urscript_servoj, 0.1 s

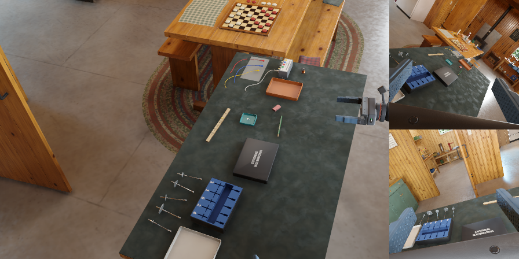R joints -19 41 57 141 -120 55 15, 507 -604 408, 100 -1 -7, -2 -99 -13, 110. L joints 41 34 -22 118 -89 52 2, 743 82 415, 34 -94 -7, -86 -34 39, 110. Torso joints 674. Camera 623 555 1471, 26 -64 -72, -96 -28 -9
servoj([-0.3293, 0.7129, 0.9894, 2.4558, -2.0879, 0.9555, 0.2701]) # right
rq_move(0) # right
servoj([0.7110, 0.5966, -0.3816, 2.0671, -1.5603, 0.9016, 0.0421]) # left
rq_move(0) # left
set_torso([0.674])

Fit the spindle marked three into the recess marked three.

servoj([-0.3333, 0.7039, 0.9853, 2.4541, -2.0886, 0.9483, 0.2600]) # right
servoj([0.7019, 0.5964, -0.3799, 2.0684, -1.5603, 0.9004, 0.0350]) # left
set_torso([0.699])
